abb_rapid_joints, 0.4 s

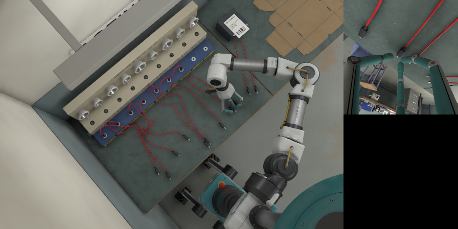R joints 99 73 -100 105 -79 108 -64, 345 -370 35, -51 -5 -86, 11 -99 0, 14, tips 0 -26 199, 6 3 200, -6 3 200. Torso joints 232. Base. Camera 381 68 1525, 12 -13 -98, -76 -64 0
MoveAbsJ [99.0,73.5,-99.9,104.7,-79.2,108.4,-63.6], vmax, fine, tool0;
g_MoveTo 13.9;
Set_thumb [0.0,-26.4,199.1];
Set_index [6.1,3.2,199.7];
Set_middle [-6.0,3.1,199.6];
Set_torso [231.9];
Set_base [0.0,0.0,0.0];

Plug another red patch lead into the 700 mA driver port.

MoveAbsJ [98.5,73.3,-100.2,104.4,-79.2,108.7,-63.5], vmax, fine, tool0;
g_MoveTo 13.4;
Set_thumb [0.0,-25.9,199.1];
Set_index [5.5,3.8,199.8];
Set_middle [-5.5,3.2,199.4];
